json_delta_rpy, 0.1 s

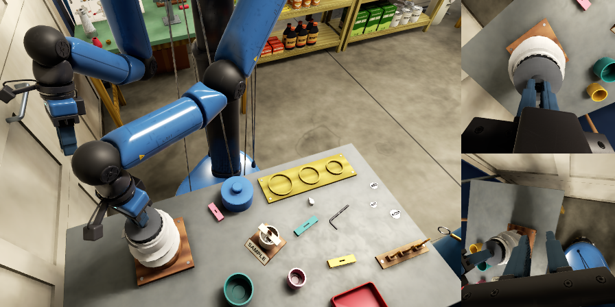R 405 -298 1134, 41 -11 -91, -70 -68 -24, 27. L 534 -123 1037, 0 1 -100, 38 92 0, 12. Base. Camera 779 124 1620, -60 -6 -80, -6 100 -3

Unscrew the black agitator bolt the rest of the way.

{"left": {"rotation": {"roll": 0.1, "pitch": 0.0, "yaw": 12.0}, "grip": 0.00}}
